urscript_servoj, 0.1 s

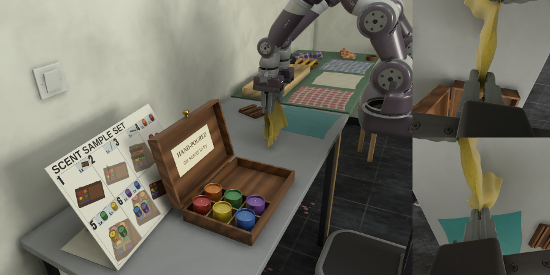R joints -36 39 6 87 0 48 -55, 434 84 183, 0 0 -100, 100 2 0, 3. L joints 1 22 14 108 1 36 -91, 432 194 184, 0 -1 -100, -100 -2 0, 10. Torso joints 726. Base. Camera -5 1253 650, 50 -74 -45, -85 -53 -6
servoj([-0.6300, 0.6724, 0.1076, 1.5228, 0.0023, 0.8338, -0.9638]) # right
rq_move(247) # right
servoj([0.0167, 0.3832, 0.2435, 1.8800, 0.0162, 0.6287, -1.5812]) # left
rq_move(227) # left
set_torso([0.726])
set_base([0.000, 0.000, 0.0000])

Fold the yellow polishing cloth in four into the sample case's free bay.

servoj([-0.6359, 0.6522, 0.1100, 1.5413, 0.0019, 0.8329, -0.9574]) # right
rq_move(240) # right
servoj([0.0465, 0.3713, 0.2531, 1.8972, 0.1047, 0.6144, -1.6833]) # left
rq_move(241) # left
set_base([0.000, 0.000, -0.0001])
